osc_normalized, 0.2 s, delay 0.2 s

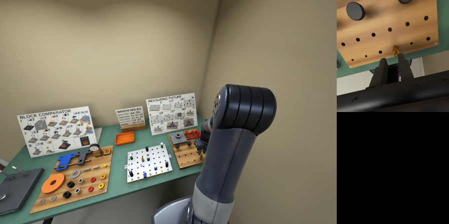R 356 -173 77, 0 1 -100, 1 -100 -1, 24. Base. Camera 24 131 706, 76 -20 -61, -25 -97 0

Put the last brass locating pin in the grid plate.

[0.000, 0.000, 0.000, 0.000, 0.000, 0.000, 0.57, 0.000, 0.000, 0.000]
